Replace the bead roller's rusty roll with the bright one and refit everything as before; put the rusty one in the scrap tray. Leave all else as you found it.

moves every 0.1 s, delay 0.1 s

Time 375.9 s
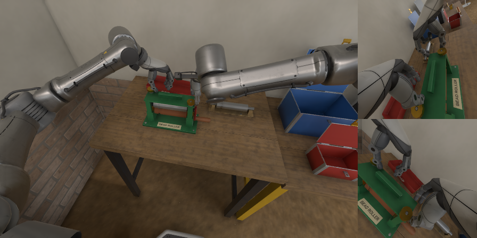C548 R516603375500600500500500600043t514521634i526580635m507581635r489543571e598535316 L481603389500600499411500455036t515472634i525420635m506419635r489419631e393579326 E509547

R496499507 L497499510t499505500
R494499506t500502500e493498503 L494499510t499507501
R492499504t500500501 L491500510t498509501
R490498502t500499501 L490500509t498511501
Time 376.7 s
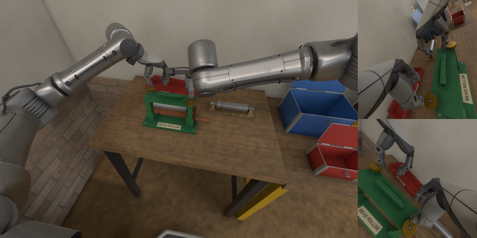C548 R510602379500600500499500600035t515529633i526580635m507581635r489543571e592534318 L476603397500600500411500455042t514478634i525420635m506419635r489419631e394577327 E509547

R489500492t498489501 L492498496t499504500
R492500491t498489501 L495498494t501496500
R494500491t498490501 L498499493t501494500
R497500491t498491501 L500499491
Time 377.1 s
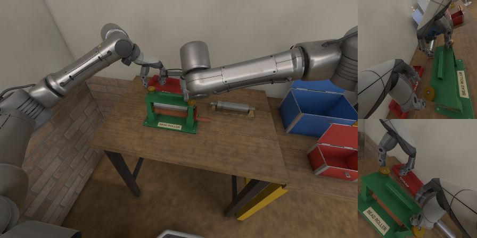C548 R505602377500600500499500600041t514523634i526580635m507581635r489543571e589535320 L473602395500600500411500455047t513483634i525420635m506419635r489419631e392577325 E509547

R500500491 L501499489
R503499492t500499500 L503499487
R505499492t501504499 L505499486t500497500
R508499493t501505499 L506499488t501495499
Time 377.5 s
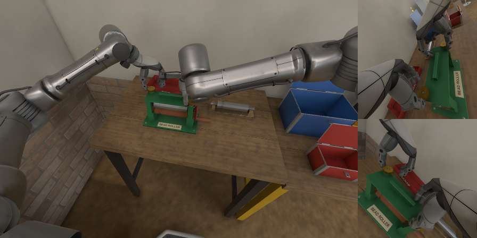C548 R505602374500600500499500600048t513516635i526580635m507581635r489543571e589535320 L473602391500600500411500455048t513484635i525420635m506419635r489419631e390577323 E509547

R510499494 Lt501493499
R513499496t500502500e510497496 Lt502491499
R516499498 Lt502491499
R517499500t501505500 Lt502490499
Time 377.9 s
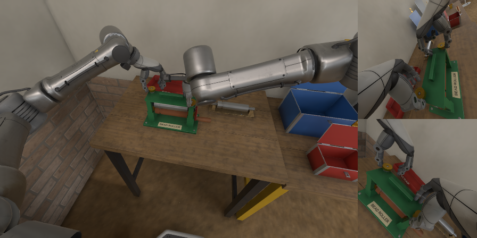C548 R509602371500600500500500600048t513516634i526580635m507581635r489543571e593534319 L474603390500600500411500455048t513484634i525420635m506419635r489419631e390578323 E509547

R515500502t501508500 Lt502489499
R511499502t502510500 Lt502488499
Rt502511499 Lt502487499
Rt502512499 Lt502486498
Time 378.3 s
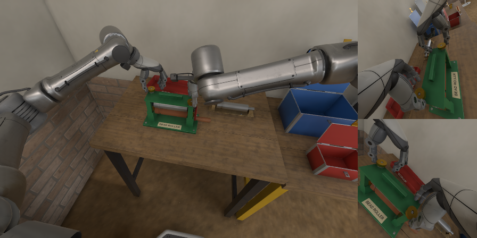C548 R513602372500600500500500600049t513516635i526580635m507581635r489543571e597534317 L473603390500600500411500455048t513484634i525420635m506419635r489419631e389578323 E509547

Rt502512499 Lt503485498
R501499501t502513499 Lt503484498
R503499502 L505499497t503483498
R506499504t502514498 L508499494t503483498
R507499506t503515498 L510499492t503482498
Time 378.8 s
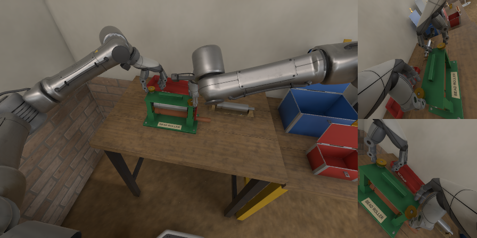C548 R514602372501600500499500600047t513517635i526580635m507581635r489543571e598534317 L474603389500600500411500455047t513483634i525420635m506419635r489419631e389578323 E509547

R507499507 L512499493t503481498
R505498507t502514498 L511499496t503481497
R501498508t502511498 L510499498t503482497
R498499508t501507499 L509498501
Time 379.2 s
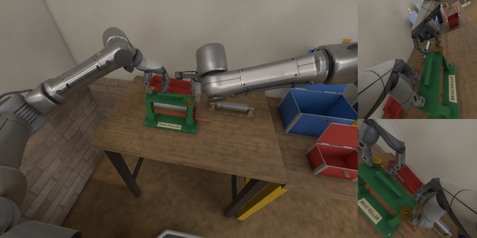C548 R516602375500600500499500600037t515527633i526580635m507581635r489543571e599534316 L477603386500600499411500454038t514474634i525420635m506419635r489419631e389579324 E509547

R496499507t500503499 L508498503t501494499
R494498505t499496501 L506499503t499503501
R492498503t498491501 L506498503t498512502
R491498502t498490501 L505498505t498513502
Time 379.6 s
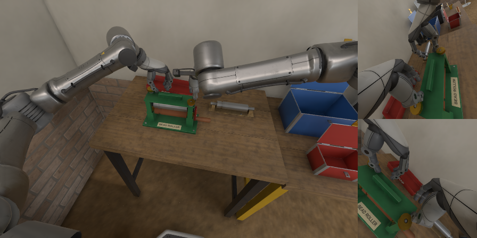C548 R514602378501600500500500600034t515530633i526580635m507581635r489543571e596535317 L480603387500600499411500455031t516467632i525420635m506419635r489419631e392579324 E509547

R490499501t498489501 L502499508t498510501
R488499499t498489501 L499499509t499507501
R485499496t498488501e487500505 L496499510t499508501
R485500494t498486502e489499504 L493500510t498509501
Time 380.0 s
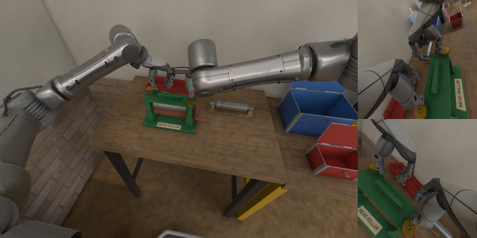C548 R510602379500600500499500600036t515528633i526580635m507581635r489543571e592535318 L481602391500600499411500455037t515473633i525420635m506419635r489419631e394578326 E509547

R487501493t497485502 L491500510t498511501
R490501491t497485501 L489500509t498513501
R493500490t498486501 L488500507t497515501
R496500490t498488500 L489500503t497516501
